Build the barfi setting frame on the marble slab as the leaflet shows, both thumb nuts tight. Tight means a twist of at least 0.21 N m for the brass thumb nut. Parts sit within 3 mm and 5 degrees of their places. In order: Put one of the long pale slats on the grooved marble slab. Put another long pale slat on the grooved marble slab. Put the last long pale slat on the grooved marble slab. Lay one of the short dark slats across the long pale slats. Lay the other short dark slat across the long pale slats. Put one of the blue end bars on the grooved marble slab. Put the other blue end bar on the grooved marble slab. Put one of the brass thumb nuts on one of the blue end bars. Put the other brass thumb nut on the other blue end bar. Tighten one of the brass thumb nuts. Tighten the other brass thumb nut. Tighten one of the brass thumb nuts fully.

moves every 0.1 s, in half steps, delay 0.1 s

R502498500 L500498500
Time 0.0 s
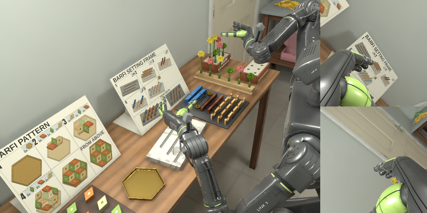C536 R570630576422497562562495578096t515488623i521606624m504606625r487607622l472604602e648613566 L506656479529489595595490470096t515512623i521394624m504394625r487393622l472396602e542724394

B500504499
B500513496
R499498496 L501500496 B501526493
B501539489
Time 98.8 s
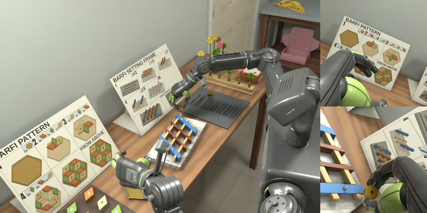C536 R510704533501600501401501487020t514529624i524565625m506564626r490543556l478542551e607658551 L470655407500555584599512492056t515488624i524417625m506417625r490460566l478461560e508696324

R494498454498478502500 L503492470467492517500
R491498446498476500500 L503492470465492516500
R488498437500472500500e470488497 L501494472467492517500
R487498431500470500500e464490496 L501494470466492519500
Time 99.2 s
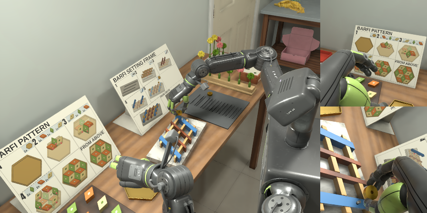C536 R508704522500600501405500469020t514529624i524565625m506564626r490543556l478542551e602655550 L470655401488573567597522494060t515490624i524415626m506416625r490460566l478461560e507687322

R490498441500474500500t501512496 L501494472466492519500
R492498454500478500500 L503494472467492517500
R492498452498478500500 L503494472467490517500
R491498444498476502500 L503496472467490517500
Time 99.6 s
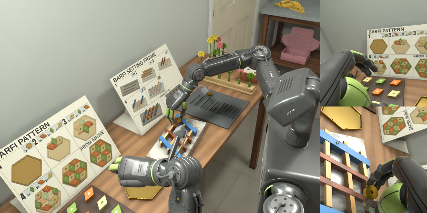C536 R505704510500600501412501452020t514529624i524565625m506564626r490543556l478542551e596653549 L469654394474585545594533493060t515490624i524415626m506416625r490460566l478461560e507681322

R489498433498470502500e460474485 L503496472467492517500
R487498423500464500500e475478492 L503496472467492517500e511468486
R484496418500462500500e441470476 L501496472467492517500e513468484
R484498416500462498500e436472473 L502496474469492517500e513472486
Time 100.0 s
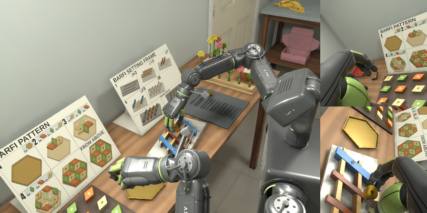C536 R502704494500600501427500431020t514529624i524565625m506564626r490543556l478542551e585648545 L469654387461590521590542490060t515490624i524415626m506416625r490460566l478461560e508675319

R484496418500464500500e436484473 L501498480473494514500e515474484
R486502425498466500500e439498475 L503500484480496511500
R493512448498476502500e458506485 L503496492491498507500
R496522473500488502500
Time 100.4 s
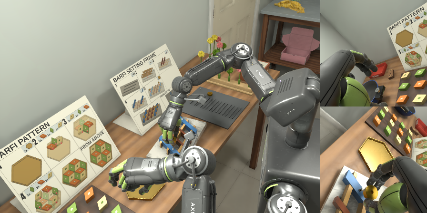C536 R499705479500600501446500416020t514530624i524565625m506564626r490543556l478542551e573646539 L469654382453588506587547486060t515490624i524415626m506416625r490460566l478461560e511671317

R501516492
hold
R504498501498500500500
hold
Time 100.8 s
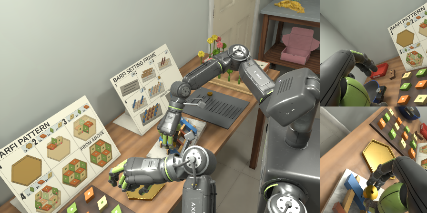C536 R499707478500600500447500415020t514530624i524565625m506564626r490543556l478542551e572646539 L469654383453588506587547486060t515490624i524415626m506416625r490460566l478461560e510671317

Rt502512497i499496499m500491496
hold
hold
R504498503
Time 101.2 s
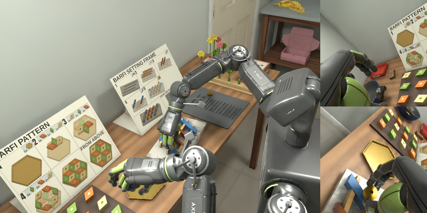C536 R499707478500600500447500415020t516529624i524565625m506564625r490543556l478542551e572647539 L469654383453588506587547486060t515490624i524415626m506416625r490460566l478461560e510671317

L506496499
hold
hold
L502498500
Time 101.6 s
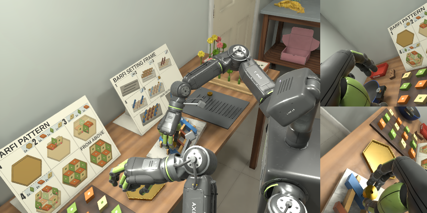C536 R499707478500600500447500415020t516529624i524565625m506564625r490543556l478542551e572647539 L469654383453588506587547486060t515490624i524415626m506416625r490460566l478461560e511671317

hold
R502500500
R502506500t499512497m500492497
R502508500
R502506500
R502506500
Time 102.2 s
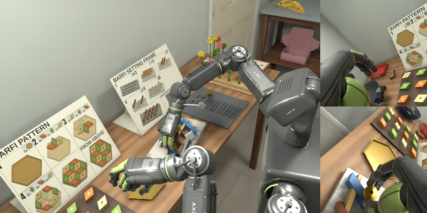C536 R499709478500600500447500415021t515529624i524564625m506564625r490543556l478542551e571647540 L469654383453588506587547486060t515490624i524415626m506416625r490460566l478461560e510671317

R504506501
R504504501
hold
hold
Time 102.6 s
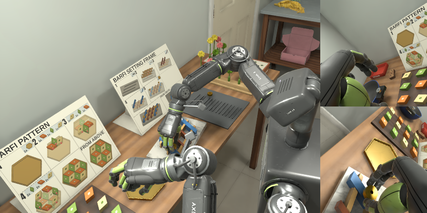C536 R499710478500600500447500415021t515529624i524564625m507564625r490543556l478542551e571648540 L469654383453588506587547486060t515490624i524415626m506416625r490460566l478461560e510671317

hold
R502502500
R502506502500504500500
R502504502502528500500
R504500501502554500500
